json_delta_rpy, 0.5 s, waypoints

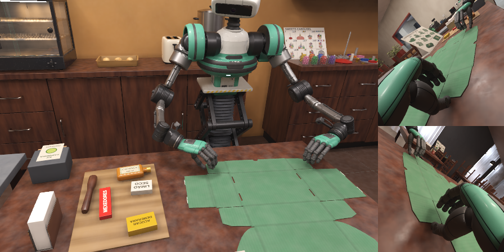R 550 -234 781, 25 44 -86, 43 75 51, 30, tips 15 24 124, 21 70 125, 4 70 125, -12 71 122, -28 73 109. L 579 180 780, 18 -46 -87, -31 81 -50, 30, tips 15 -25 124, 21 -70 125, 4 -70 126, -12 -71 122, -28 -72 109. Base. Camera 1320 -463 1331, -88 17 -44, 18 98 2

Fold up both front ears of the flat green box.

{"right": {"position": {"x": 1.9, "y": 14.3, "z": -0.6}, "grip": 0.34, "thumb": {"thumb_x": 0.0, "thumb_y": -1.8, "thumb_z": -0.1}, "index": {"index_x": 0.0, "index_y": 0.2, "index_z": 0.0}, "middle": {"middle_x": 0.0, "middle_y": 0.2, "middle_z": 0.1}, "ring": {"ring_x": 0.0, "ring_y": 0.8, "ring_z": 0.0}, "little": {"little_x": 0.1, "little_y": -0.1, "little_z": 0.0}}, "left": {"position": {"x": -1.0, "y": -13.3, "z": -2.3}, "rotation": {"roll": 0.0, "pitch": 0.1, "yaw": 0.0}, "grip": 0.39, "thumb": {"thumb_x": 0.1, "thumb_y": 6.7, "thumb_z": 0.6}, "index": {"index_x": 0.0, "index_y": -0.2, "index_z": 0.0}, "ring": {"ring_x": 0.0, "ring_y": -0.8, "ring_z": 0.0}, "little": {"little_x": 0.1, "little_y": 0.1, "little_z": 0.0}}}
